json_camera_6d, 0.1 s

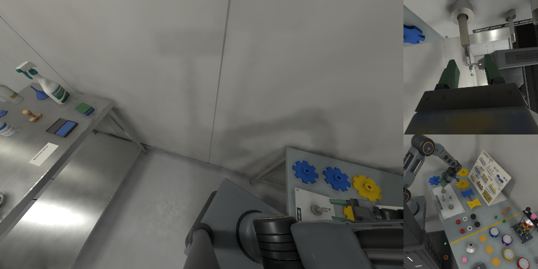R 544 309 548, -67 18 72, -30 82 -49, 52. Base. Camera 1600, 0 -52 -86
{"arm": {"position": [0.544, 0.309, 0.548], "rotation": [0.678, 0.540, 0.498, -0.297, 0.822, -0.487], "gripper": 0.052}, "base": [0.000, 0.000, 0.000]}

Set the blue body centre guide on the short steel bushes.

{"arm": {"position": [0.560, 0.321, 0.533], "rotation": [0.718, 0.528, 0.454, -0.297, 0.822, -0.486], "gripper": 0.069}, "base": [0.000, 0.000, 0.000]}
